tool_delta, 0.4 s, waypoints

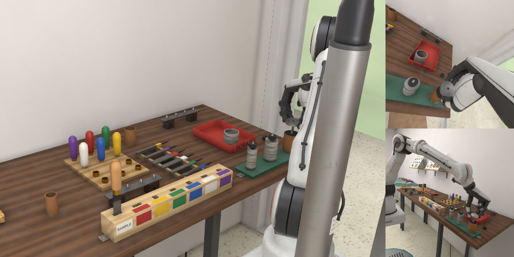R 371 582 1419, -2 100 3, -45 -4 89, 44, tips 21 32 177, 34 99 178, 9 97 178, -14 61 79, -31 59 72. Base. Camera 1512, 2 40 91, 100 -4 0

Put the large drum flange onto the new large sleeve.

R500498503501500500486t501519496i498491498m500491497r500500500l501500500 B500500500
